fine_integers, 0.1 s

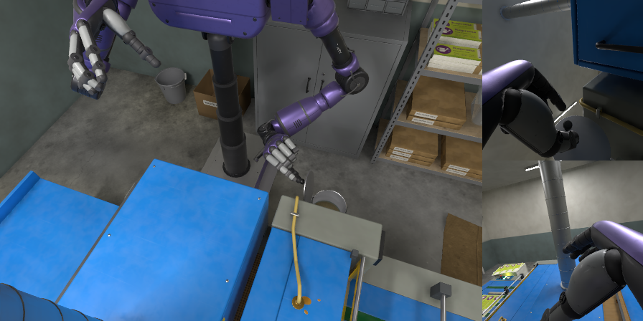R 618 20 1597, 35 75 -57, 92 -14 37, 168, tips 26 -19 216, 37 182 218, 7 183 219, -22 184 213, -49 181 180. L 453 494 1034, 55 83 -12, -51 22 -83, 34, tips 26 -40 218, 26 -124 219, 11 -76 130, -17 -71 116, -37 -68 104. Camera 1149 590 2107, -53 -25 -81, -36 93 -6
61846,2036,159724,-17667,-18272,-12594,16800,2620,-1851,21619,3685,18237,21831,696,18312,21928,-2191,18382,21281,-4906,18075,18002,45253,49415,103395,-14101,9264,-99,3411,2626,-3986,21754,2638,-12405,21933,1108,-7628,12984,-1718,-7053,11605,-3732,-6844,10447

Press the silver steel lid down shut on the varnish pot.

61865,2079,159704,-17670,-18286,-12592,16800,2613,-1849,21619,3689,18233,21832,691,18310,21930,-2195,18379,21282,-4909,18072,18004,45675,50781,103727,-14106,9267,-108,3449,2670,-3979,21797,2663,-12451,21973,1086,-7672,12962,-1735,-7100,11598,-3635,-6839,10448
